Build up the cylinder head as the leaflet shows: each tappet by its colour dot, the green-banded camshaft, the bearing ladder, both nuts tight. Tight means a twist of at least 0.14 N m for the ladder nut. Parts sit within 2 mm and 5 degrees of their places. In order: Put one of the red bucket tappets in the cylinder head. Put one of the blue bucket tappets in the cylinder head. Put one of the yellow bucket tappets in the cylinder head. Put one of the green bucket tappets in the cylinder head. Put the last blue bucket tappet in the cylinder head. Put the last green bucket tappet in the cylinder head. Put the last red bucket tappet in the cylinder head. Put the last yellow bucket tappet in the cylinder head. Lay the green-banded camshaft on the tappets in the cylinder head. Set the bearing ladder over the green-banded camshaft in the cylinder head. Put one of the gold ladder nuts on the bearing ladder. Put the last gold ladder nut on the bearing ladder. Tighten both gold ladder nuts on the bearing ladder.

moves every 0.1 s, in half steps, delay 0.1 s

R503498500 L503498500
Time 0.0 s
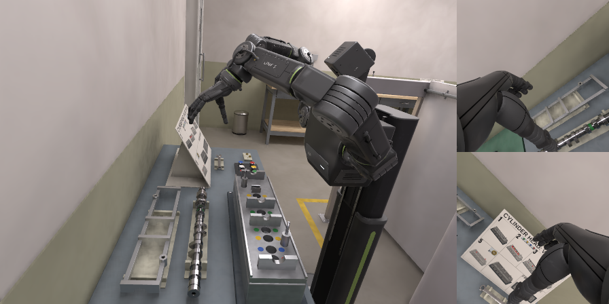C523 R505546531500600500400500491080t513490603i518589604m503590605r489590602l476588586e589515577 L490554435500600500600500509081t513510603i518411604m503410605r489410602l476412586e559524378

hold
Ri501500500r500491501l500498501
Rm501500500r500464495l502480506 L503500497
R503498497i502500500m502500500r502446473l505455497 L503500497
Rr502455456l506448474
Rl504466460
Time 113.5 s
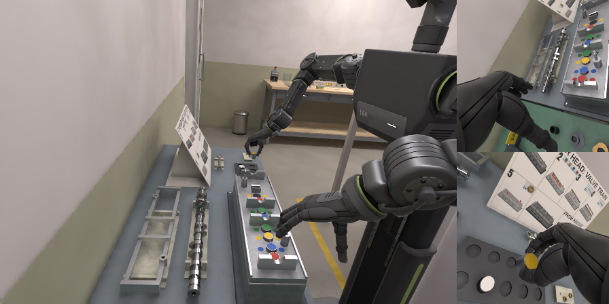C523 R539614522500600500404500527022t512521604i520556605m505557605r492535550l482534545e599519557 L540574337500600500578500437081t513510603i518411604m503410605r489410602l476412586e626515301

R475424369497454500500
R479438362499462496500
R485454356499478490500e401534463
R493472350501490483500e374540445
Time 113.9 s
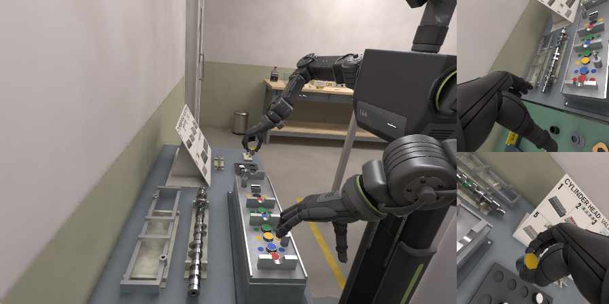C523 R534601500501600500400501501022t512521604i520556605m505557605r492535550l482534545e593521556 L540574337500600500578500437081t513510603i518411604m503410605r489410602l476412586e626515301

R499486347501498480500e359542423
R503494346500498479500e360540406
R504496344500500479500e362532387
R507504353500500479500e370510375
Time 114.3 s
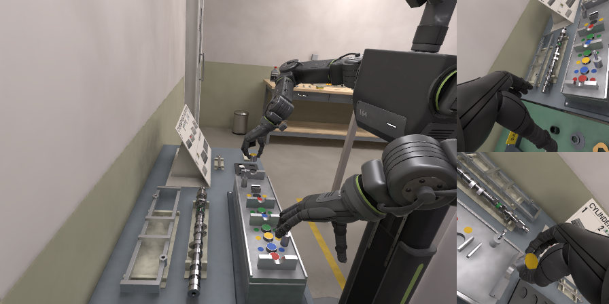C523 R532598474512599500401512497022t512521604i520556605m505557605r492535550l482534545e571528545 L540574337500600500578500437081t513510603i518411604m503410605r489410602l476412586e626514301

R509514365499500482500e383492369
R508536396501500486500e409484383
R507562439e442492412
R505576476e471512445
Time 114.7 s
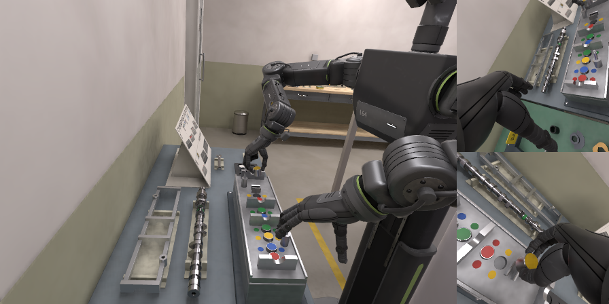C523 R533600450523597500403523497022t512521604i520556605m505557605r492535550l482534545e550529524 L540574337500600500578500437081t513510603i518411604m503410605r489410602l476412586e627515301

R507576496e490526471
R506558503
R506532503
R503512503
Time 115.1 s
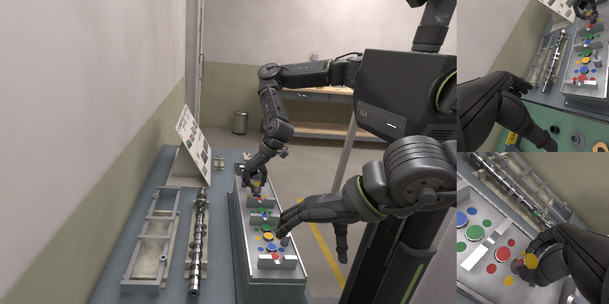C523 R534613447525597500403525498022t512521604i520556605m505557605r492535550l482534545e546532516 L540574337500600500578500437081t513510603i518411604m503410605r489410602l476412586e627515301

hold
hold
hold
hold
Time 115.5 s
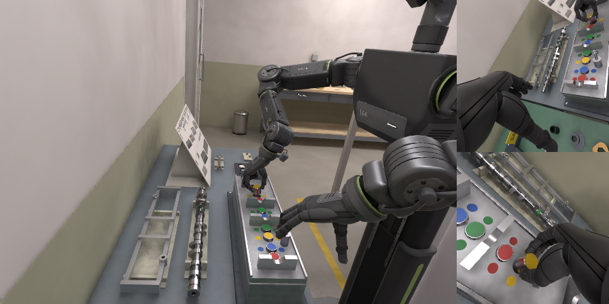C523 R534614447524597500403524498022t512521604i520556605m505557605r492535550l482534545e547533516 L540574337500600500578500437081t513510603i518411604m503410605r489410602l476412586e627515301

hold
hold
R501498504
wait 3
R504508502
R506514500501498501500
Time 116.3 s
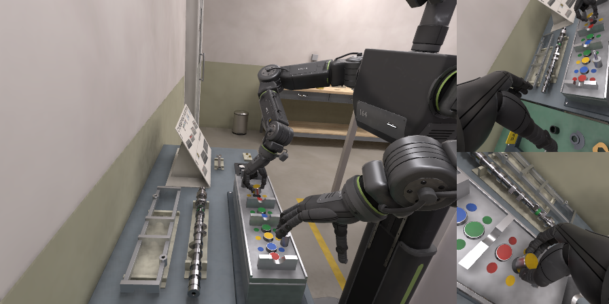C523 R534614447524597500403524498022t512521604i520556605m505557605r492535550l482534545e547532516 L540574337500600500578500437081t513510603i518411604m503410605r489410602l476412586e627515301

R506518500
R503516503
R500512503
R497508503499500501500
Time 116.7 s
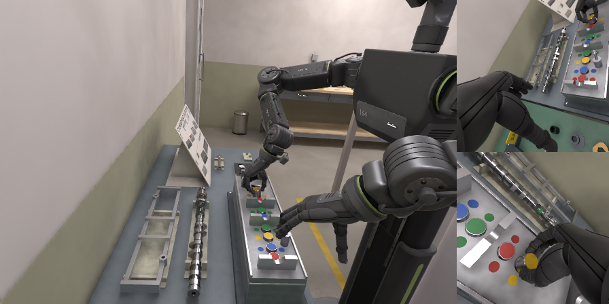C523 R534617447524597501403524497022t512521604i520556605m505557605r492535550l482534545e547534516 L540574337500600500578500437081t513510603i518411604m503410605r489410602l476412586e627515301

R501506501498500513500
R507504502497500527500
R514506503498500537500
R515506502498500540500e506530492
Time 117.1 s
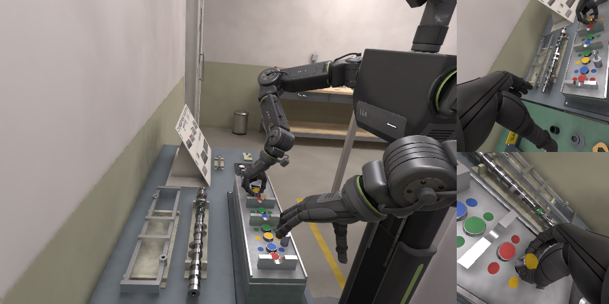C523 R534618447518598501402518497022t512521604i520556605m505557605r492535550l482534545e547536516 L540574337500600500578500437081t513510603i518411604m503410605r489410602l476412586e627515301

R513506502499500528500
R508506500
hold
hold
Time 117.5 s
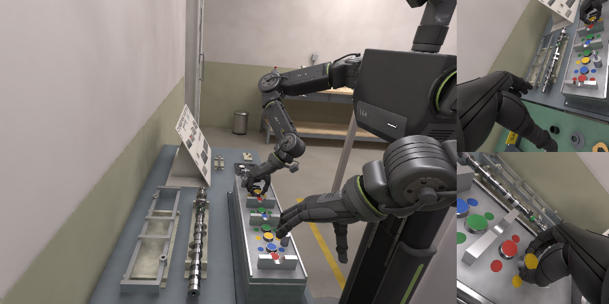C523 R535620447500600500400500497022t512521604i520556605m505557605r492535550l482534545e548540515 L540574337500600500578500437081t513510603i518411604m503410605r489410602l476412586e627515301

hold
hold
Rt500503500i500499500m500499500
Rt500499500i500499500m500499500
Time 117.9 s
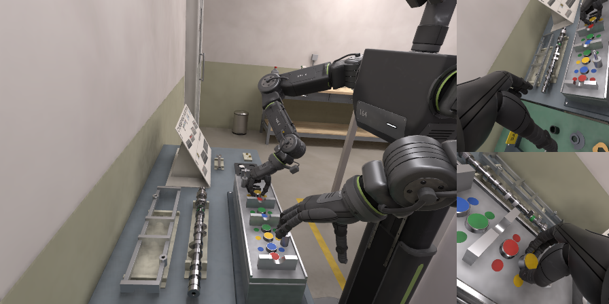C523 R535620447500600500400500497022t512521604i520556605m505557605r492535550l482534545e548541514 L540574337500600500578500437081t513510603i518411604m503410605r489410602l476412586e627515301

Ri500501500m500501500
Rt500498500i500502500m500502500
Rt500498500i500503500m500503500
Rt500497500i500503500m500503500
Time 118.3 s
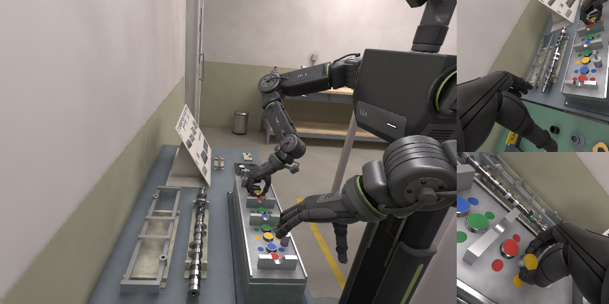C523 R535620447500600500400500497025t512519605i520557605m505558605r492535550l482534545e548541514 L540574337500600500578500437081t513510603i518411604m503410605r489410602l476412586e627515301

Ri500504500r500500501l500500501
Rr500499502l500499503
Rm500501500r500498503
Rr500498503l500500503
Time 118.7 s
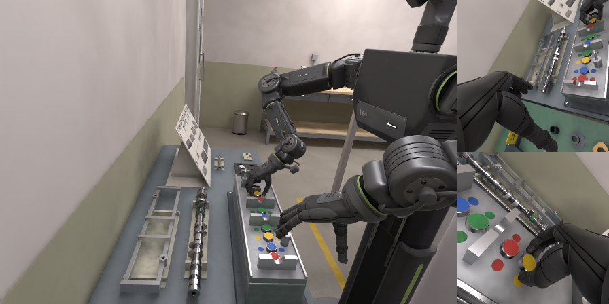C523 R535620447500600500400500497031t512517605i520561606m505561605r492535550l482533546e548541514 L540574337500600500578500437081t513510603i518411604m503410605r489410602l476412586e627515301

R500482503
R499454501r500500502
R487424498l501500501
R473402492r500501502e485438508
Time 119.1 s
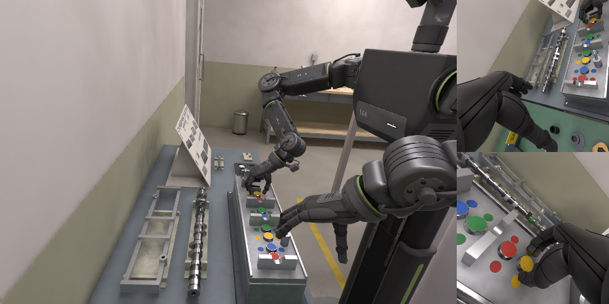C523 R535617447500600500400500497032t512517605i520562606m505562605r492533554l482533549e548539515 L540574337500600500578500437081t513510603i518411604m503410605r489410602l476412586e627515301

R458406487e478422496
R450424484e477426486
R457452485e484450488
R473474492e491472490
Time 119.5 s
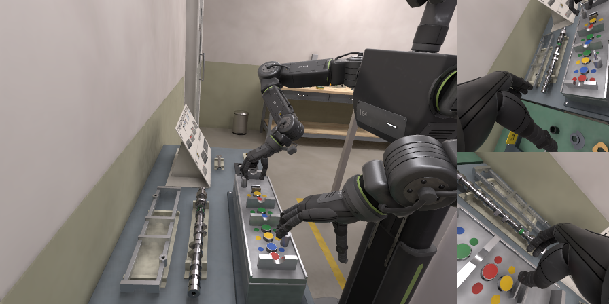C523 R529602445500600500400500497032t512517605i520562606m505562605r492534555l482533550e545528516 L540574337500600500578500437081t513510603i518411604m503410605r489410602l476412586e627515301

Re496490493
hold
hold
hold
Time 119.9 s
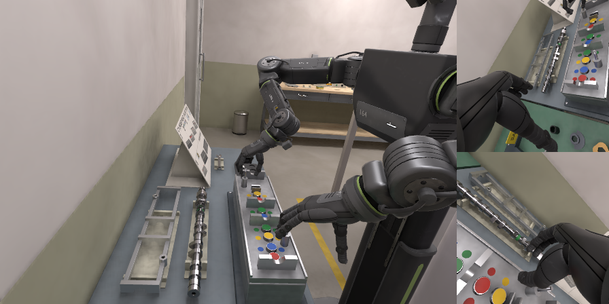C523 R525599444500600500400500497032t512517605i520562606m505562605r492534555l482533550e544525515 L540574337500600500578500437081t513510603i518411604m503410605r489410602l476412586e627515301

R501500501
Li499500500m500506500r500501500
Li498500500m500528495r500517501l501507503
Li496500500m501547477r501544490l503531505
Li496500500m502544463r502554465l506551489
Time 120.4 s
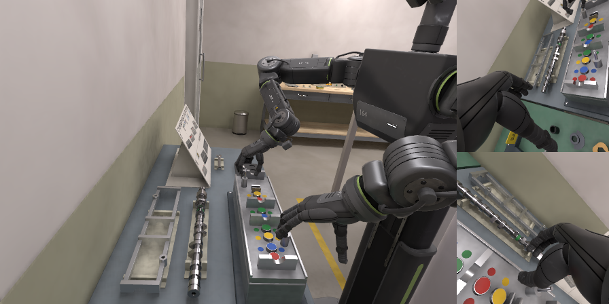C523 R525599444500600500400500497032t512517605i520562606m505562605r492534555l482533550e544525514 L540574337500600500578500437081t513510603i517411604m503419605r489414603l477413586e627515301

Lm502525466r502539456l505547465
Lm501508480r501514464l504525460
Lm500502493l501505474
Lm500501495l500500493
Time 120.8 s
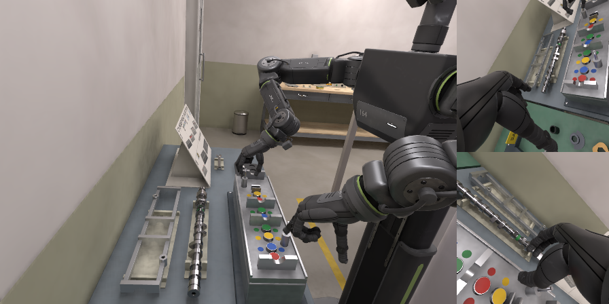C523 R525599444500600500400500497032t512517605i520562606m505562605r492534555l482533550e544525514 L540574337500600500578500437061t513511603i513412604m505463567r491467561l483468560e627515301

Lr500500498l501500498
Rt500497501i499504501m500497498 Ll500500499
Rt500489501i497513501m499486489 Ll500500499
Rt500480500i495522500m499476473 Ll500500499
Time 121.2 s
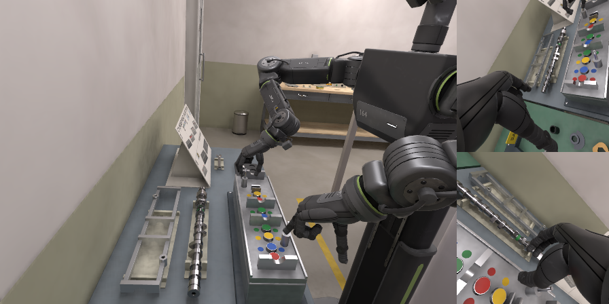C523 R525599444500600500400500497033t512516605i520563606m505561605r492534555l482533550e544525514 L540574337500600500578500437060t513511603i513412604m505464563r491466556l482468551e627515301

Rt501477498i495522498m500479465 Ll500499499
Rt500482498i495515497m501489470
Rm501498486
Rt500496499m500499494
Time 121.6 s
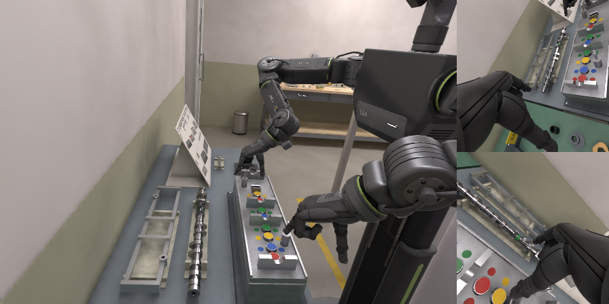C523 R525599444500600500400500497056t513493604i514587605m505537570r492534555l482533550e544525514 L540574337500600500578500437060t513511603i513412604m505464562r491466556l482467550e627515301

Rm500500497
R499500501t500507501i500498501m500500497 L498500504500498500500t500497501i500503501
R482500501t500512501i500492501 L481510518500490500500t500492501i500509501
R460502498t500512501i500489501 L457524536500482500500t500489501i500512501
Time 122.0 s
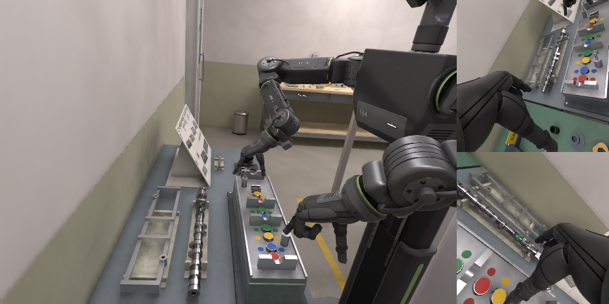C523 R525599444500600500400500497057t513493604i513588604m505537563r492534555l482533550e544525514 L540574337500600500579500438058t513509604i513414605m505464562r491466556l482467550e627515301

R441504497t500512500i500488501 L429540556500470500500t500488501i500510500
R429508497t500512500i500492499 L409552572500462500500t500489500
R418508496t500512500i500491499e491492481 L399558582499456501500t500489500i500506499
R411512494t500507500i500490500 L394560586500454503500t500489500i500510500
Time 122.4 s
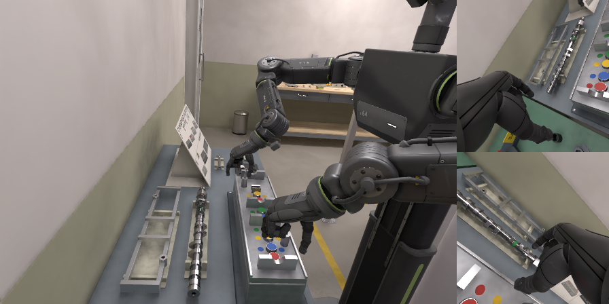C523 R515600443500600500400500497034t512508605i513574605m505537563r492534555l482533550e544524513 L527582346501600500588499453038t513495605i513426606m505464562r491466556l482467550e613513303

R411520494t500502500i500499500 L394558589500452503500t500495500i500506500
R414532495501500501500t500506499i500496500m500500498r500500499l500500499 L393560587500452503500t501478496i502523496m500500498r500500498l501500498
R422546495504500502500t500499500m500500499r499500500l500499500 L397566586500450503500t500499500i500502500m501500500r501500500l501500500
R428558495507500502500t500499500i500498500l500499500 L401576582500452503500t500497499i500505499m500500501
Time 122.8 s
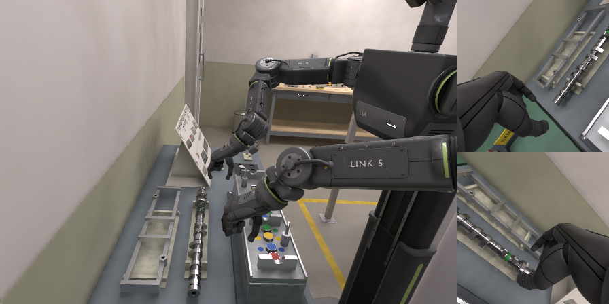C523 R499605442501600501400501497025t513515604i513568605m505537562r492534555l482533550e542525509 L509592360502600500598498478015t513480604i514443604m505464561r491466555l482467549e590517312

R442570496510500502500t500504500i500493500m500500499r500500499l500500499e490538439 L413592574500458506500t499508501i498491501m500500501r500500501l500500501e400574602
R458578495511500503500t500501500i500498500m500500501r500501500l500501500e493544436 L425606566498470504500
R472578496514500503500t501506499i501494499m500500499r500501499l500501499e497546438 L444618554498482504500
R482570498511500503500t500498500i500501500m500500501r500500501l500500501e500546443 L458622543t500501500
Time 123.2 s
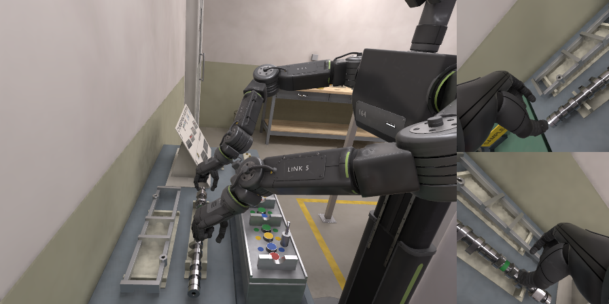C523 R489617442501600507400501497021t513516604i513563605m505537562r492534555l482533549e540531499 L494608373501600500600499501023t512485604i512437605m505464562r492466556l482467550e572528328

R490558498511500503500 L476608530500496503500
R496548498508500503500 L488582519
R499530499 L495548510
L500522503
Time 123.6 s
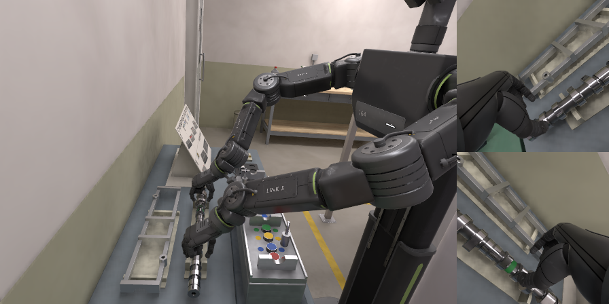C523 R487627441500599513400500497022t512515604i513563605m505537562r492534555l482533550e540538491 L489626378501600500600499503023t512485604i512436605m505464562r492466556l482467550e567541342

hold
hold
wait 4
R504498499
hold
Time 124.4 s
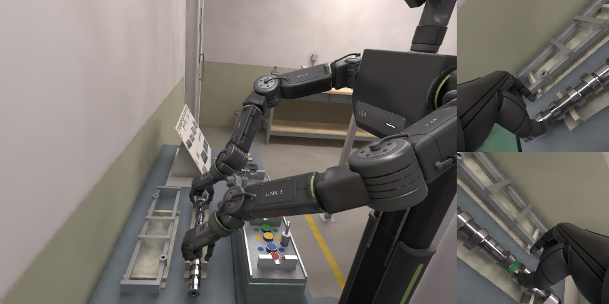C523 R487628441499599513400500497023t512515604i513564605m505537562r492534555l482533550e541539490 L489628378500600500600500503023t512485604i512436605m505464562r492466556l482467550e567543344

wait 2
R501518501501502499500 L501518501
R501538501 L500538500500502500500
R501550501 L500550500
R501548501 L503550500
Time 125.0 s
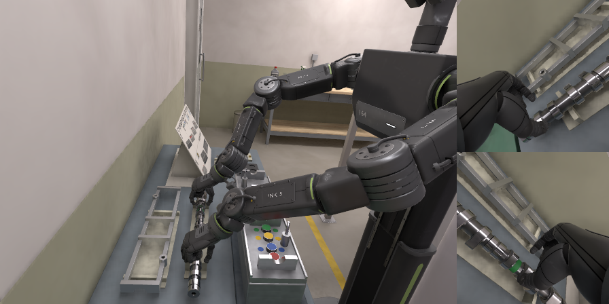C523 R487631441500599514400500497023t512515604i513564605m505537562r492534555l482533550e541541489 L489630378500600500600500503023t512485604i512436605m505464562r492466556l482467550e567545346

R501544501 L503544500
R504538502 L504538502
R504526502 L504526502
hold
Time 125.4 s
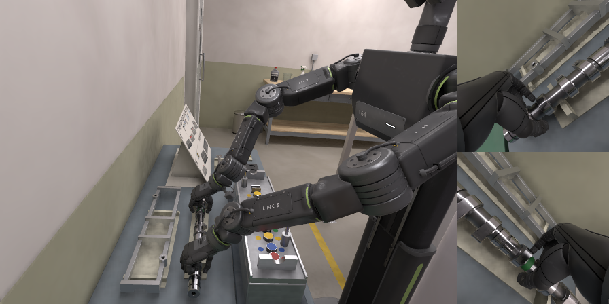C523 R487639441500599514400501498023t512514604i513564605m505537562r492534555l482533550e543547485 L489639378501600500600499503023t512485604i512436605m505464562r492466556l482467550e567550351

hold
hold
Rt500503500i500497500 Lt500497500i500503500
Rt500505500i500495500 Lt500495500i500505500
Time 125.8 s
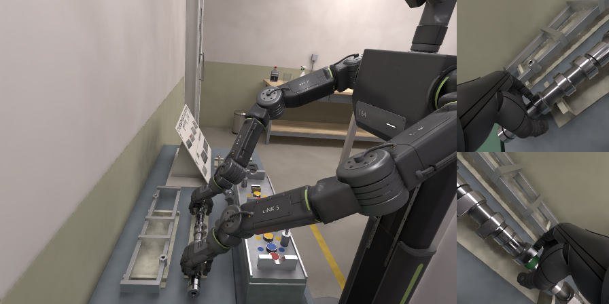C523 R487640441500599514400500497023t512515604i513564605m505537562r492534555l482533550e544548484 L489640378500600500600500503023t512485604i512436605m505464562r492466556l482467550e567552352

Ri500495500
R503500500t500504500i500495500 Lt500496500i500505500
Rt500504500i500495500 Lt500496500i500505500
Ri500495500 Li500505500
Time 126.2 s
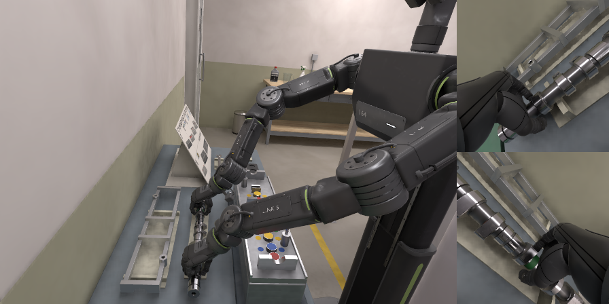C523 R487640441500599514400500497015t513519604i513558605m505537562r492534555l482533550e544548484 L489640378500600500600500503016t513480604i512441605m505464562r492466556l482467550e567552352

Rt500504500i500494500 Lt500496500i500505500
Rt500504500i500494500 Lt500496500i501505500
Rt500504500i500499500 Lt500496500i501505500
Rt500501500i500496499 Lt500499500i500500499
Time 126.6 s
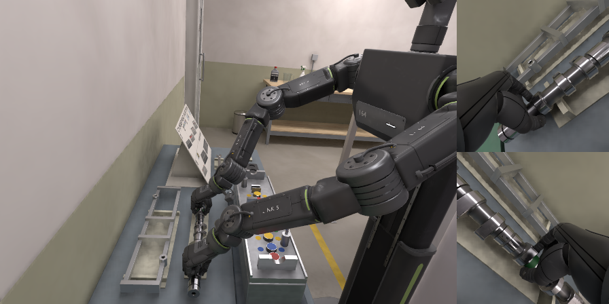C523 R487640441500599514400500497009t513523605i513554606m505537562r492534555l482533550e544548484 L489640378500600500600500503009t513476605i513446606m505464562r492466556l482467550e567552352

Rt501509497i502488496m500500499r500500499l500500499 Lt501493498i501509497r500500499l500500499
Rt502517494i504480492m500500497r500500498l501500498 Lt502484495i503517494m500500498r500500497l500500498
Rt502523491i504475489 Lt502477491i504524490m500500497
Ri503477490m500500497r500500498l501500498 Li504522491l501500498
R504494499m500500497r500500498l501500498 L506494500t501485495i501515495m500500497r500500498l501499498
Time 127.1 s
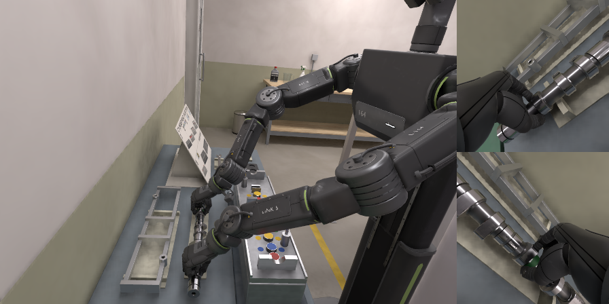C523 R486641442500599514400500498005t513525604i516550605m505537559r492534552l482533548e544548484 L489641378501600500600499503006t513474604i514449605m505463559r492466553l482467548e567552352

R504478499t502522492 L506478500i502514495r500500498
R504458499m500500497r500500498l500500498e488470511 L504456499m500500497r500500498l500500498e492470480
R503430500e481450523 L503428500t502483494i503518493r500500498l500500498e492452464
R506402500e477436532 L508406500t503481493i504520492m500500498r500500498e494440454
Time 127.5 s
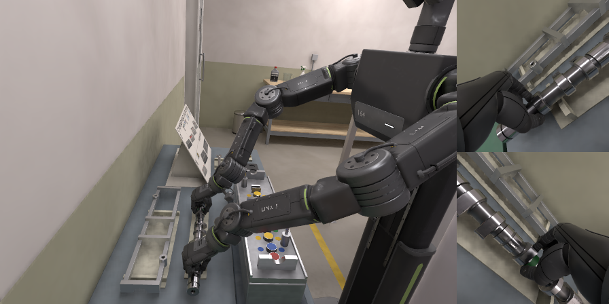C523 R486639441500599514400501497006t514525604i516551606m505537556r492534550l483533546e543547485 L488638378500600500600500503006t513474604i513448605m505463556r492467551l482466546e567550350

R513380502500500500500i502477489m500500498r500501498l500500498e478426541 L517382501t503479492i504522491m500500498r500500498l500500498e495432445
R521356500e481418547 L525368504r500499498e504424439
R530348500500500497500e485416546 L534364504500500497500i498522490m500499498l500499498e508422441
R540352502t504522492m500501498r500501499l500501499e491418546 L544368503i501521490e514424444
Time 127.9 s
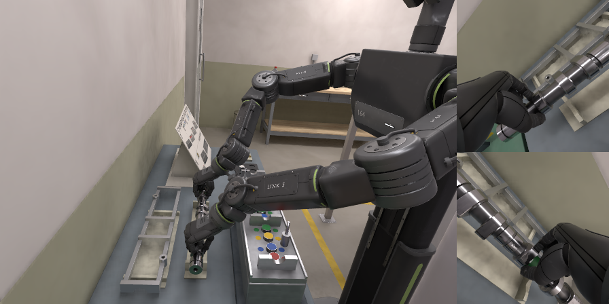C523 R488620441500599514400500498006t513525604i513551605m505537554r492535548l482533544e540536493 L490619378500600500600500503005t513474604i515449605m505463554r492466549l482466544e567539340

R557368503e495424542 L559376503500500494500e522428444
R573384503502500496500e501434540 L578388502r500499499e531434442
R596408504e504446531 L600414503e542450440
R616432505500500497500e499444517 L619440505e549468441
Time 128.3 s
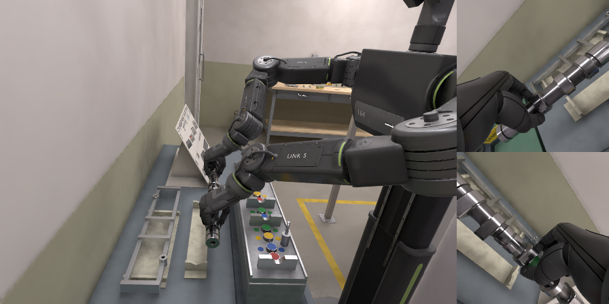C523 R497600442502599514400502498007t513525604i513551605m505538552r492535548l482534543e539523502 L500600378502600500600498503006t513474604i515449605m505462553r492465548l482465543e571527329

R628458507e499440499 L630466506e553486446
R633476506e495444480 L633482506t504479492r499499499e552496453
R633488506e492444459 L634494505e551506458
R627498506e490448439 L630504506e548512464
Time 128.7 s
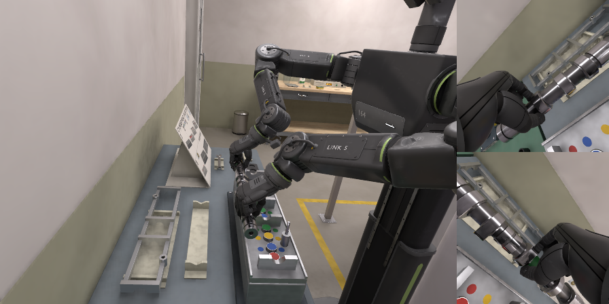C523 R518595442502599513400502497007t513525604i513551605m505538552r492535548l482534543e540513504 L521594379502600500600498503006t513474604i515449605m505462553r492464547l482465543e580523319

R600518506e488468433 L603524506e534522477
R568538506e488504443 L571544506e516530494
R537552505t503523491i504479491r499501499l500501499e492530459 L538558503e504534504
R514550503e494540473 L517556504e497530508
